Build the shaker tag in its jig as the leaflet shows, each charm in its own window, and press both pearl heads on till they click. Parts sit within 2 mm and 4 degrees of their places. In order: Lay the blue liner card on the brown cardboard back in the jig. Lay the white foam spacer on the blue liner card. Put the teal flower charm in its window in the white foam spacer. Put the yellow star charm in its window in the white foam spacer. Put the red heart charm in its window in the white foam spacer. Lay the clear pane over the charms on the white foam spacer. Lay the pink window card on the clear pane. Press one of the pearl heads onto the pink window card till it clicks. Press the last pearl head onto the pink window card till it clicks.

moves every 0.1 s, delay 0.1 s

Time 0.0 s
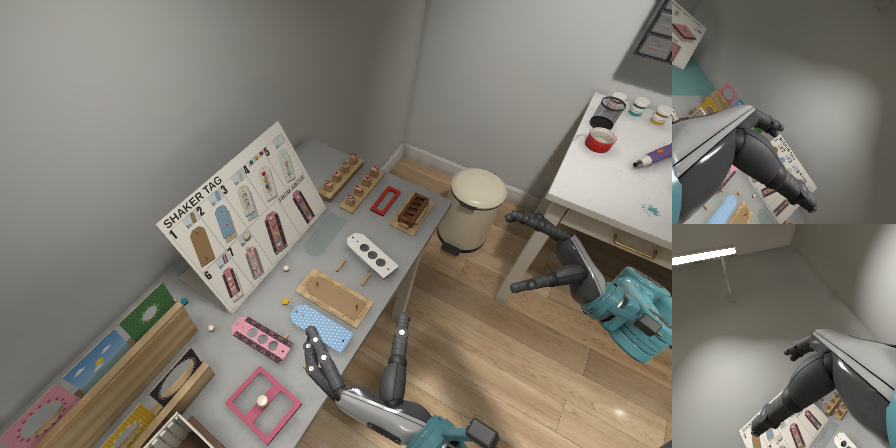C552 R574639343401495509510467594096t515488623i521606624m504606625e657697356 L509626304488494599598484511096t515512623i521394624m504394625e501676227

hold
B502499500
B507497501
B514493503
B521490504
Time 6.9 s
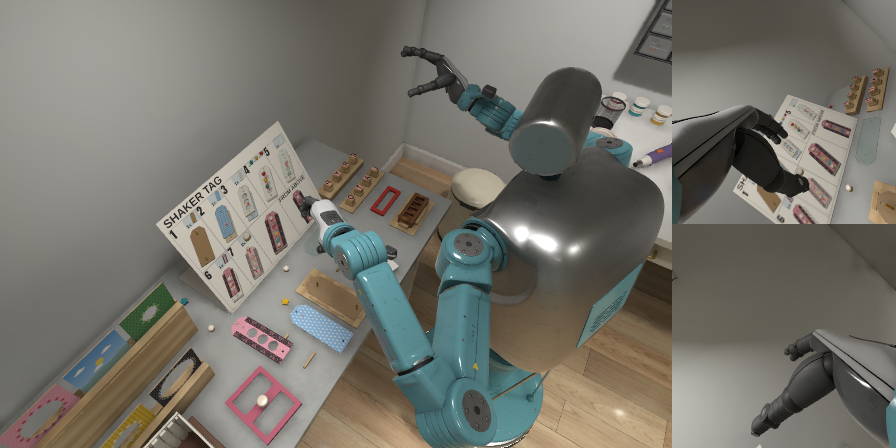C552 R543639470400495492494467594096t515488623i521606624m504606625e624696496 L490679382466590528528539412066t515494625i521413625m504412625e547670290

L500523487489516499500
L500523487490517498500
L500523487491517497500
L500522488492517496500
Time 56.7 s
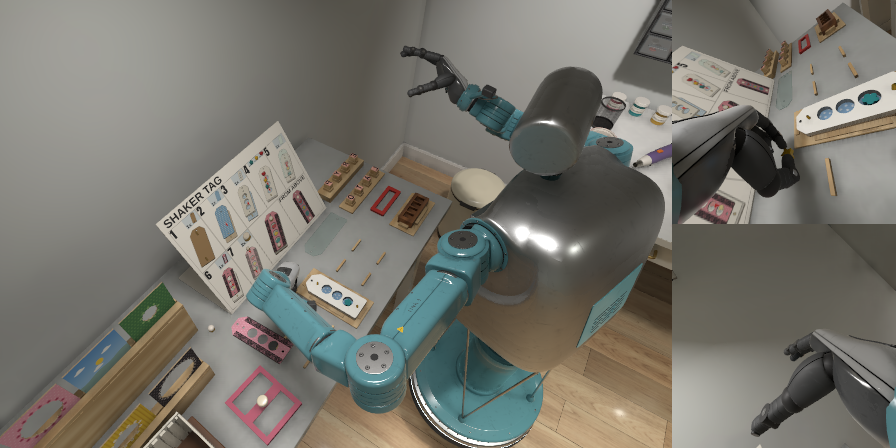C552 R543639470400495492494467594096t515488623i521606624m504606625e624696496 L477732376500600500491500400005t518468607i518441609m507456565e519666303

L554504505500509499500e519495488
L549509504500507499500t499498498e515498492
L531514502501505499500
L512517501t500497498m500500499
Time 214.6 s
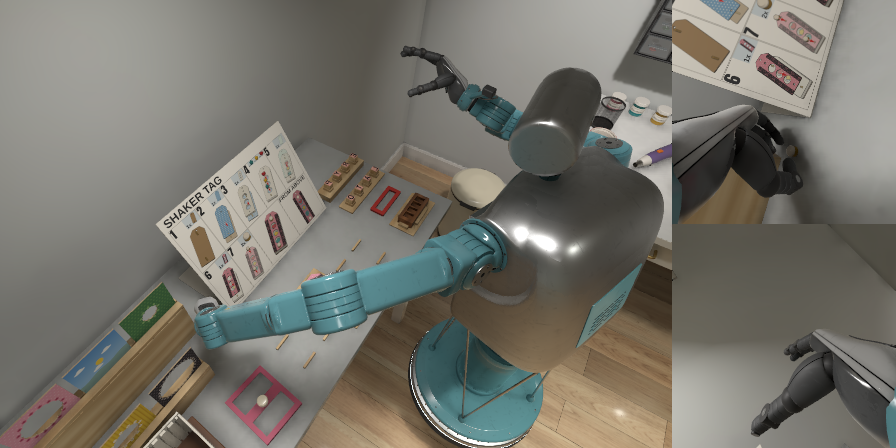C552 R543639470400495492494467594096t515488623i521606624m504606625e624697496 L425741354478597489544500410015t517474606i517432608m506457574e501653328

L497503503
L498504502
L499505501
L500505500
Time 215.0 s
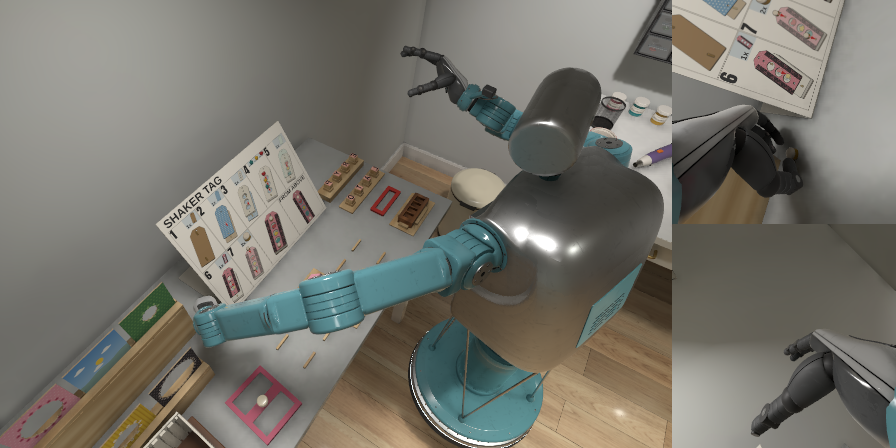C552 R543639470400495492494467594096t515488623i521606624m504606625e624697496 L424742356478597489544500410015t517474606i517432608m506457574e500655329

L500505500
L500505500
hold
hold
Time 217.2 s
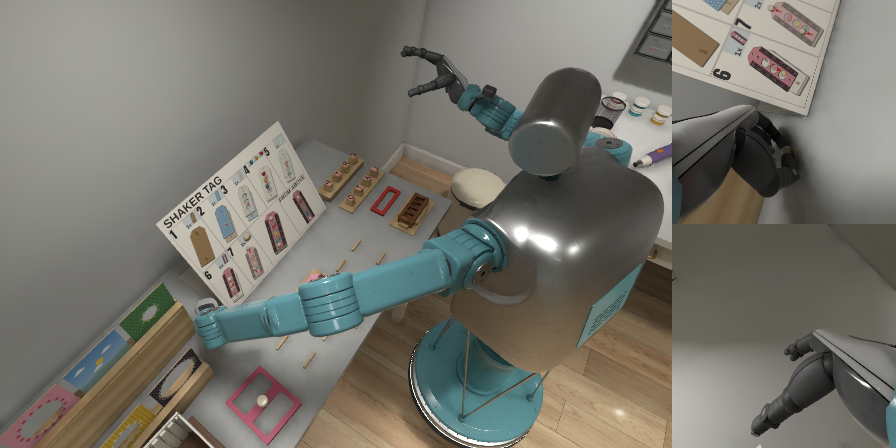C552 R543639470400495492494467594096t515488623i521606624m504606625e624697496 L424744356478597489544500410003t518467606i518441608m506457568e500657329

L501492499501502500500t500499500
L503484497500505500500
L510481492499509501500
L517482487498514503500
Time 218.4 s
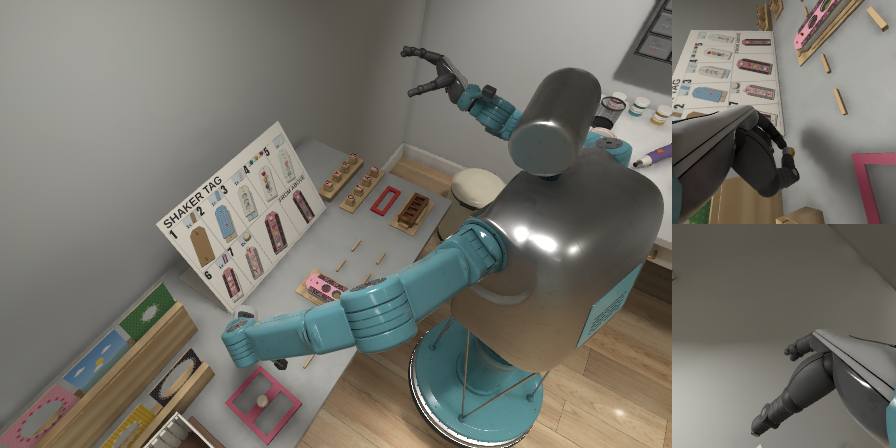C552 R543639470400495492494467594096t515488623i521606624m504606625e624697496 L448729345459591493497491400003t518467607i519442608m507456567e519638316

L540501536501505495500
L538502540502503494500i500505497m500500499
L536504542503502493500
L534505543503501493500
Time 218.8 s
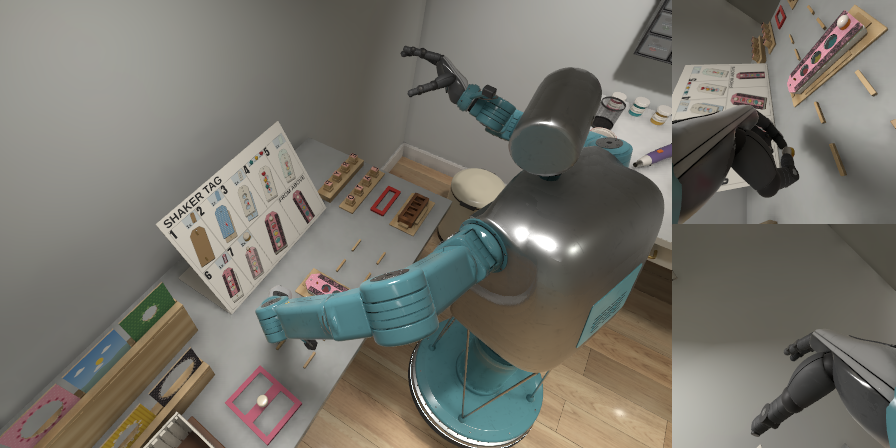C552 R543639470400495492494467594096t515488623i521606624m504606625e624696496 L466729359464593498487493401003t517467607i518442609m507456565e524632316

L534505543503500493500t500497498i501504498
L534504543503501493500t500498499i501503499m500500501
L530505539503506494500m500500502
L525506532502511495500
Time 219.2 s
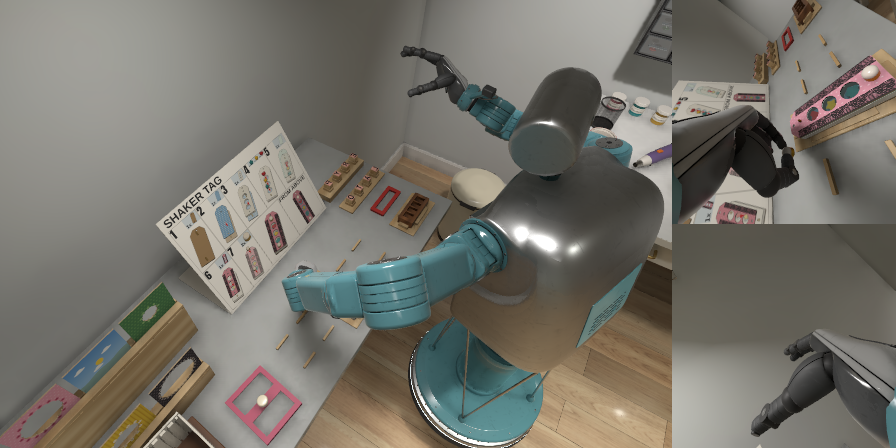C552 R543639470400495492494467594096t515488623i521606624m504606625e624696496 L480731377473596502486498401003t517467607i518442608m507456565e521630321

L515506519501514498500i500503498m500501502
L506505507501515500500
L501507500501512500500
L500508499501507500500
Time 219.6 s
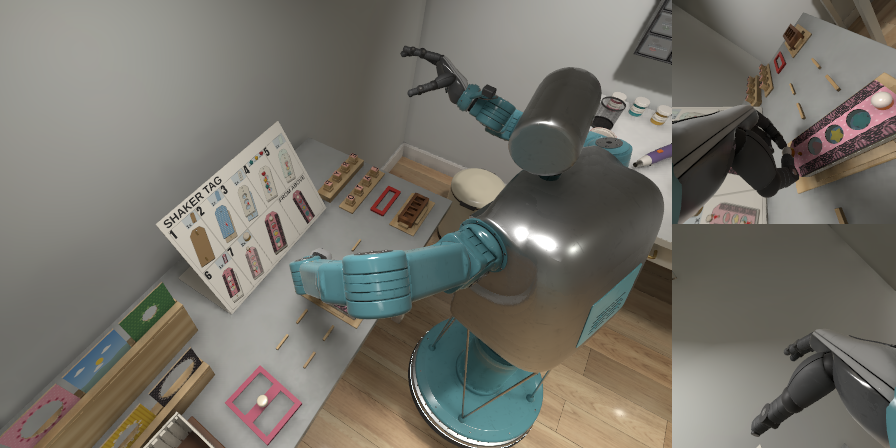C552 R543639470400495492494467594096t515488623i521606624m504606625e624696496 L488733387477597508468500405003t517467607i518442608m507456567e516632324

L500506500
L500502500500501500500
hold
hold
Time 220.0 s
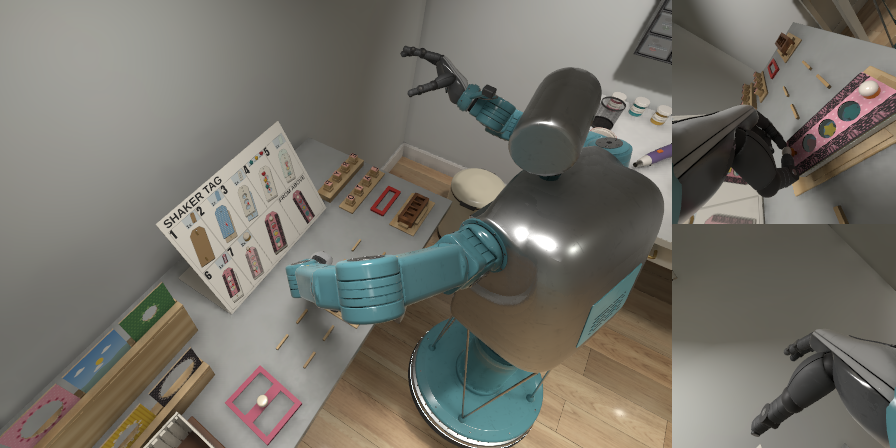C552 R543639470400495492494467594096t515488623i521606624m504606625e624696496 L488736387478597510462501408003t517467607i518442608m507457567e514635324

hold
L501501500
L501502500499500501500
L501503500
L501504500499500500500
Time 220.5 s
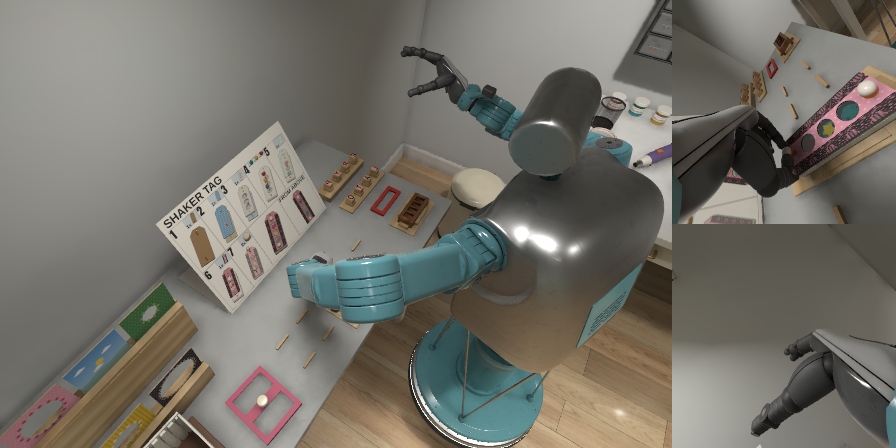C552 R543639470400495492494467594096t515488623i521606624m504606625e624696496 L488736386477597509462500408003t517467607i518442608m507457567e514635324

L501505500
L500505500
L500504500
L500500500
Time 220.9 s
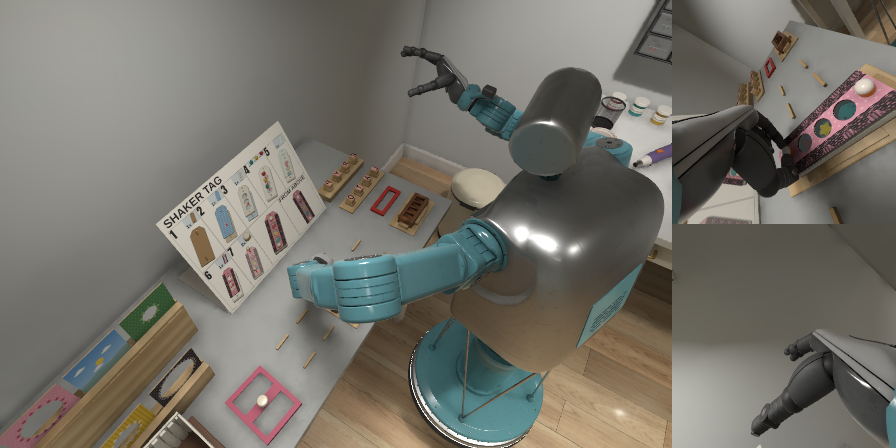C552 R544639470400495492494467594096t515488623i521606624m504606625e624696496 L488738386477597509462499408003t517467607i518442608m507457567e513636324

hold
hold
hold
hold
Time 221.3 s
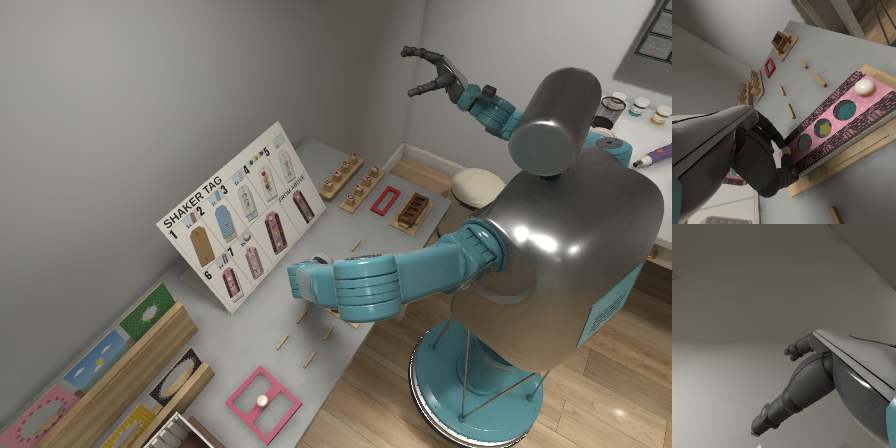C552 R543639470400495492494467594096t515488623i521606624m504606625e624697496 L488738386477597509462499408003t517467607i518441608m507457567e513635324

hold
Lt501497498i501504499m500500501
L500502500t501495497i501506498m500499500
L500504500t501493496i502508496m500499498
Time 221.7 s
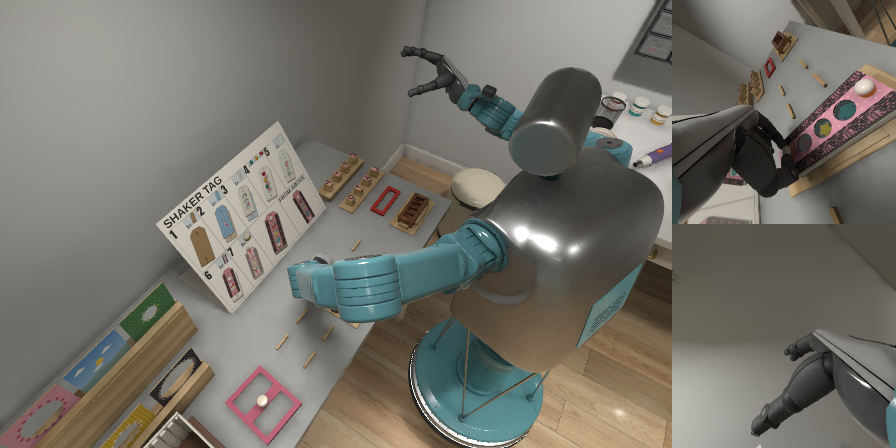C552 R543639470400495492494467594096t515488623i521606624m504606625e624696496 L488738386477597509462499408003t517467606i518441608m507457568e513635324

L500505499t501492496i502509496m500500497
L500505499t501491496i502510495m500500497
Lt502489495i502512494m500500497
L500505500t502488494i501513493m500499498
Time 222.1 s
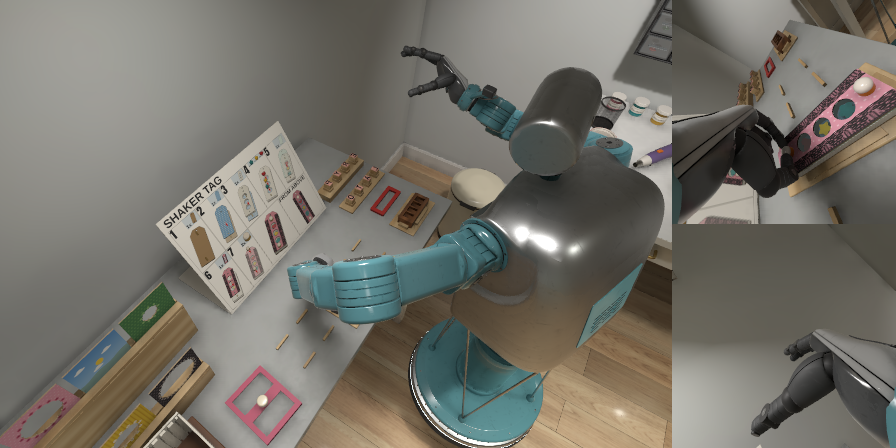C552 R544639470400495492494467594096t515488623i521606624m504606625e624697496 L488738386477597509462499408003t517467606i519441608m507456565e513636324

Lt502486493i501515492
Lt503485492i501516491
hold
hold
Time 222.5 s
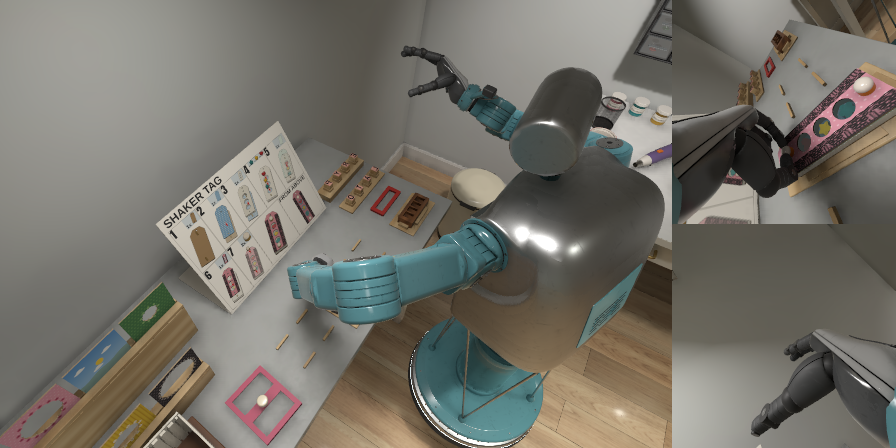C552 R544639470400495492494467594096t515488623i521606624m504606625e624697496 L488738386477597509462499408003t516466606i520442608m507455563e513636324

L500501500t503488494i501512493
L500501499t501496498i500504498
Lt500501500i500499500
Lt500502500
Lt500503501i500498500
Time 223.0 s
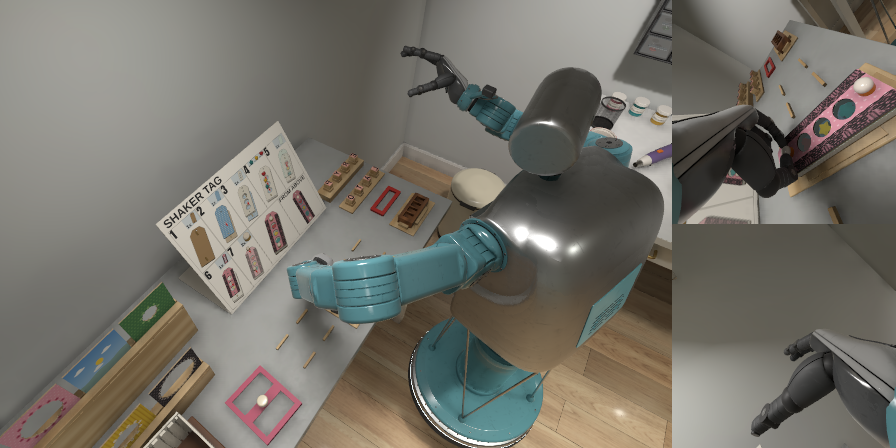C552 R544639470400495492494467594096t515488623i521606624m504606625e624697496 L488738386477597509462499408003t516466606i520441608m507455563e513636324

L500501500t500504501i500497500
Lt500506501i499493500m500500502
L500499500t500507500i498491500m500501505
L501492500t501503500i498494500m500500506
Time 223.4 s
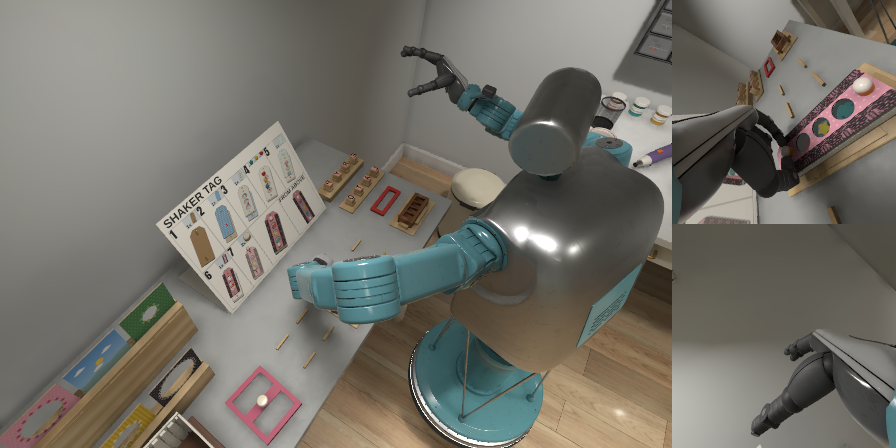C552 R543639470400495492494467594096t515488623i521606624m504606625e624696496 L488738386477597509462499408009t516471607i520437608m507455563e513636324

L502484502m500500506
L509475507500500502500m500500506
L515468512501500503500
L520464516502500504500m500501503
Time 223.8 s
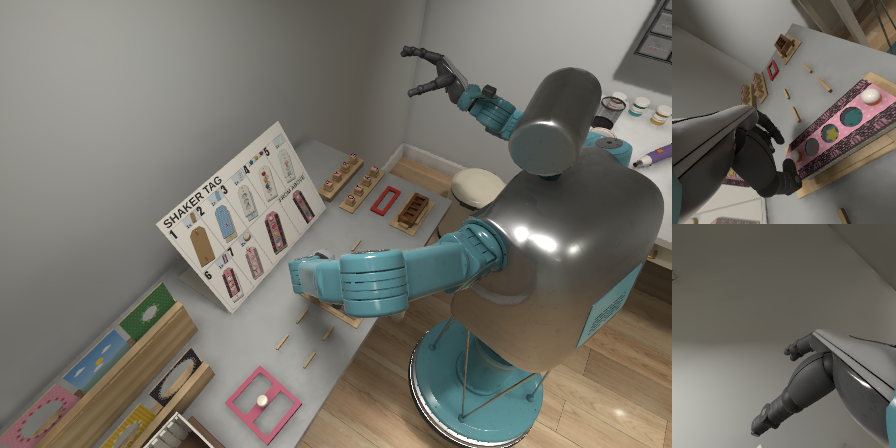C552 R543639470400495492494467594096t515488623i521606624m504606625e624696496 L490732387476597509462499408015t517474607i518431608m507456571e517631325

L522464518502500504500
L523468518501500503500
L522473517501500503500
L517480513501500503500
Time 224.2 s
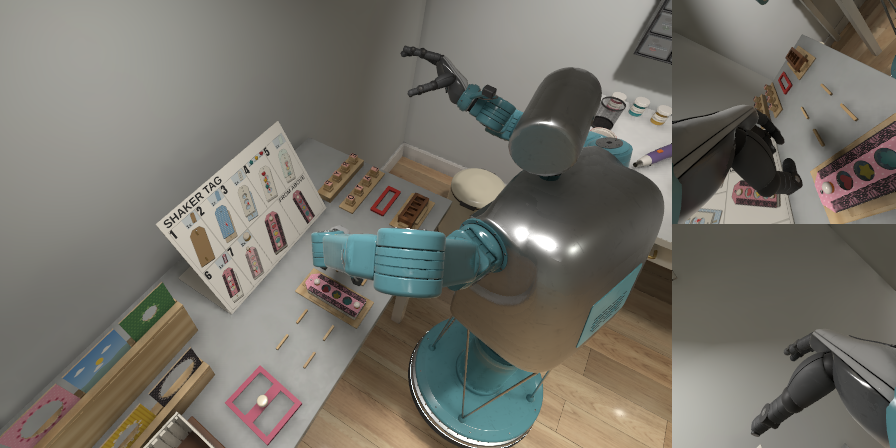C552 R543639470400495492494467594096t515488623i521606624m504606625e624696496 L498717395471595510462498408015t517474607i518431608m507457574e528620327

L511487509501500502500
L505494504
L502498502
hold
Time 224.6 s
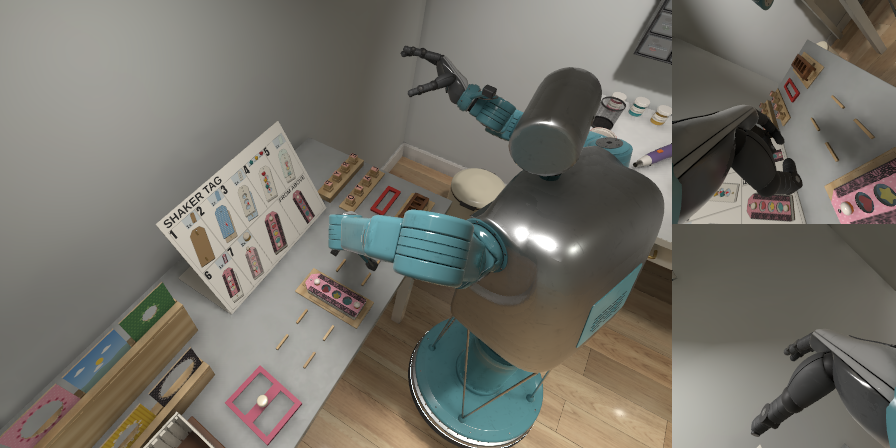C552 R543639470400495492494467594096t515488623i521606624m504606625e624696496 L503711399468594511462498407015t517474607i518431608m507457574e534616328

L500500500
hold
hold
hold
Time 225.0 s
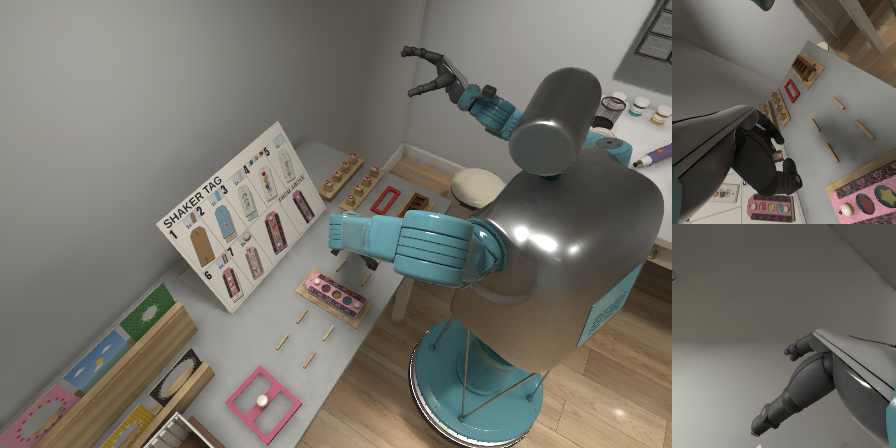C552 R543639470400495492494467594096t515488623i521606624m504606625e624696496 L504711399468594511462498408015t517474607i518431608m507457574e534616328

hold
hold
hold
hold
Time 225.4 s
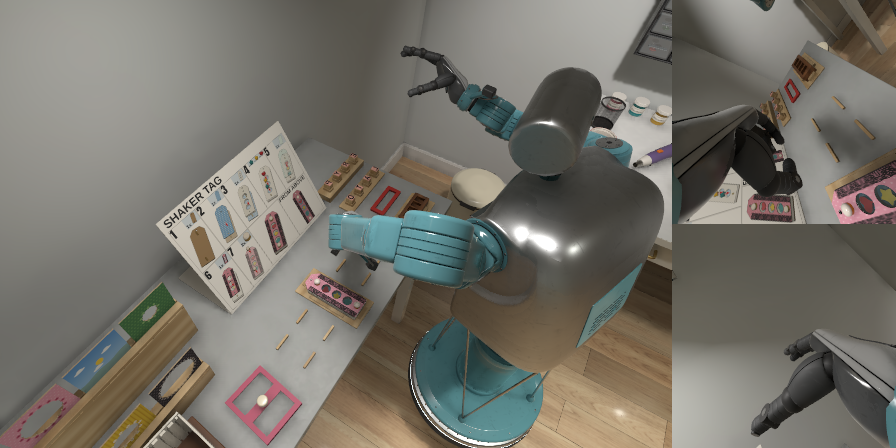C552 R543639470400495492494467594096t515488623i521606624m504606625e624696496 L504711399468594511462498408015t517474607i518431608m507457574e534616328

done
